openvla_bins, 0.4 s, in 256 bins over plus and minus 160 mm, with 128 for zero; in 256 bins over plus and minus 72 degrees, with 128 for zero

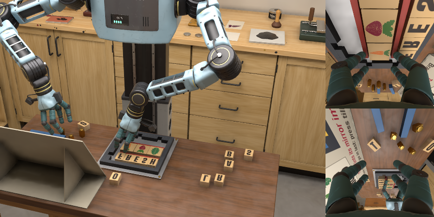R -365 58 1572, 31 86 40, 27 -49 83, 57, tips 19 -37 131, 19 37 131, -19 36 131, -19 -36 131. L -141 123 1622, -30 77 56, -28 49 -83, 58, tips 19 37 131, 19 -38 132, -19 -34 131, -19 35 131. Base. Camera 991, 0 -86 -51

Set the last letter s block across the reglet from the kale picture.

128 128 128 128 128 128 130 128 128 128 128 128 128 128 128 128 128 128 128 129 120 123 128 128 128 129 128 128 128 128 128 127 128 128 128 128 128 128 128 128 128
